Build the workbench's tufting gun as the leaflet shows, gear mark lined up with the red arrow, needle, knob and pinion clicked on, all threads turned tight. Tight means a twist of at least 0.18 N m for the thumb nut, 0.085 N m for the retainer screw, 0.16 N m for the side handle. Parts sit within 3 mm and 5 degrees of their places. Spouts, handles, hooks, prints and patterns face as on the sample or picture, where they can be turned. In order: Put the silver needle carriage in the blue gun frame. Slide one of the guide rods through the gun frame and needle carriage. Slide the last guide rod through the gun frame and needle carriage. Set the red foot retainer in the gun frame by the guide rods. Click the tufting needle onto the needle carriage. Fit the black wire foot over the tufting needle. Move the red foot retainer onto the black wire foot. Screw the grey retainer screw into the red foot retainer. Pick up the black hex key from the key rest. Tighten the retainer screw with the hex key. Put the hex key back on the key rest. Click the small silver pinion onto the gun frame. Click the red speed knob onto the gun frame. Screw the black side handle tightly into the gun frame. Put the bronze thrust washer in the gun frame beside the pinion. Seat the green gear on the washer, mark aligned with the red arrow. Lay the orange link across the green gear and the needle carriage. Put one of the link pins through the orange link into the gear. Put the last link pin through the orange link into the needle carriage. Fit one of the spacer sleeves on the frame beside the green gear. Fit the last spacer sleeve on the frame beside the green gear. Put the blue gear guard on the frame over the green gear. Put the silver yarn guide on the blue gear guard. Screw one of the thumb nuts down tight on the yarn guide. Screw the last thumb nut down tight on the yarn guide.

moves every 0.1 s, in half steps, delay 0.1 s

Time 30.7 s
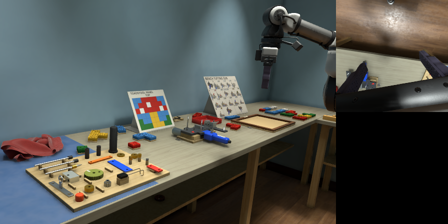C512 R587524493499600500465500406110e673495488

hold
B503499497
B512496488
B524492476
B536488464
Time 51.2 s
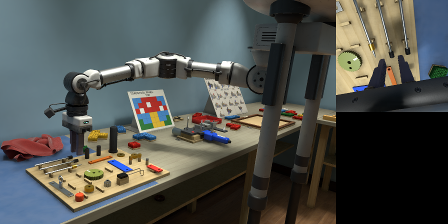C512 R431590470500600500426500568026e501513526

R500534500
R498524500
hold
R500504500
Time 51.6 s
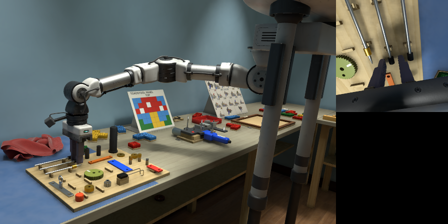C512 R431596470500600500426500568026e500517525

hold
R500500500500500500474
hold
hold
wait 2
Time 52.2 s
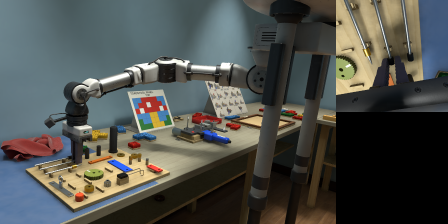C512 R431596470500600500426500568011e500517525

hold
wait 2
R500478500
R502454500
R502424500
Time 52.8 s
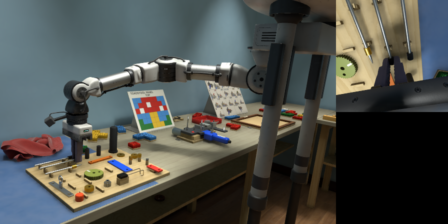C512 R431594470500600500426500568010e500517525

R503408505
R513408515
R527424528
R545448549
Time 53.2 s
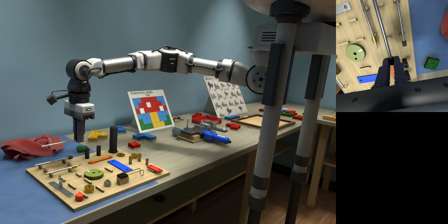C512 R433577472500600500426499568010e502507528

R559470566
R571488579
R578496582
R580500585
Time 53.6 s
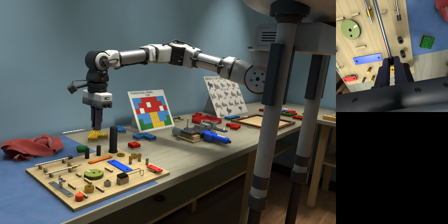C512 R446571485499600500426499568010e510501544

R578498584
R578500584
R578500584
R579500587
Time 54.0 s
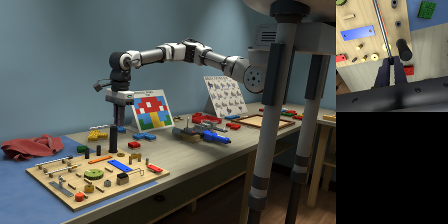C512 R462570502500600500426500568010e525497562

R579498587
R578498584
R578500584
R578500584
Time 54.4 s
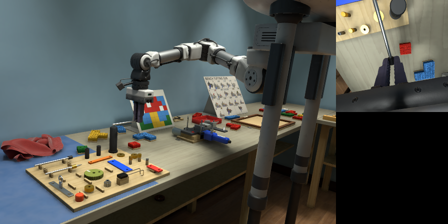C512 R478570520499600500426500568010e544495575

R578500584
R578498582
R578498582
R578498584
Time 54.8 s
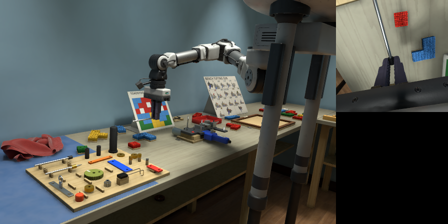C512 R494570537500600500426500568010e567493584

R578498584
R578498584
R578500584
R576500584
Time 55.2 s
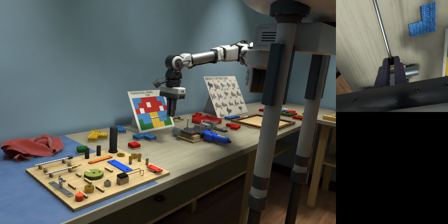C512 R510569554500600500426500568010e591493586

R576498582
R578498584
R578498584
R578498584
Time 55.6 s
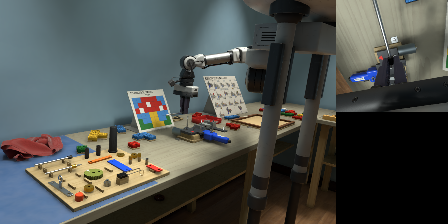C512 R526569571500600500426500568010e613494582

R578498582
R578498584
R578498584
R576498584
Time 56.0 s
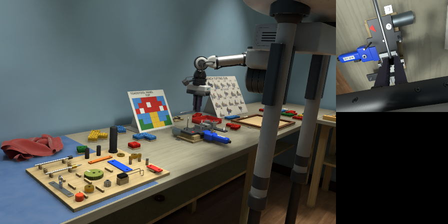C512 R543569588500600500426500568010e630495575

R574500582
R568506574
R556516561
R540534543
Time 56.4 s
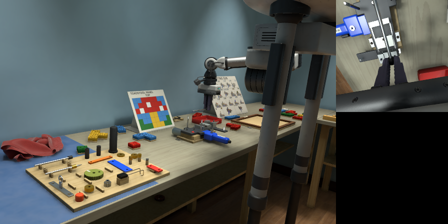C512 R557569604500600500426500568010e639497569

R525546526
R510542510
R503528505500500500500
R498514500
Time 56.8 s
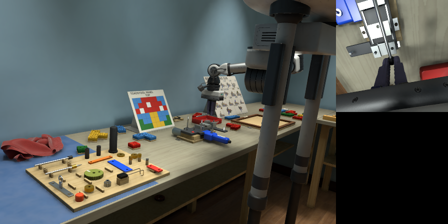C512 R562578609500600500426500568010e642502569

hold
hold
hold
R515500517
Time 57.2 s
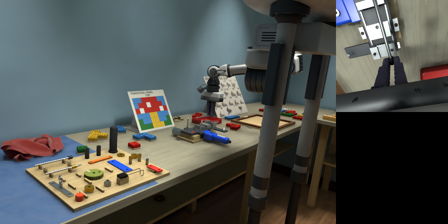C512 R562579609500600500426500568010e642503569

R533502536
R555506559
R566506572
R573506579
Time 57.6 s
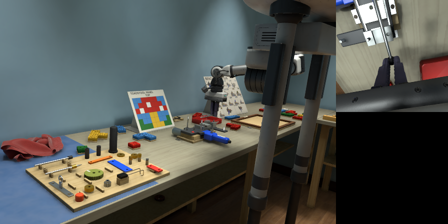C512 R570579617500600500426501568010e643503568

R571508579
R561510567
R548514551
R528528531
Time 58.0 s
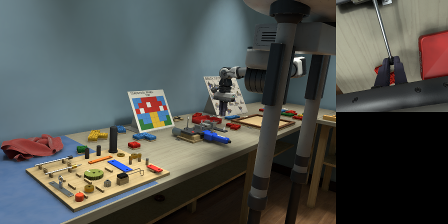C512 R583581632500600499426501568010e645506567

R510542512
R497540497
R490526488
R485512484
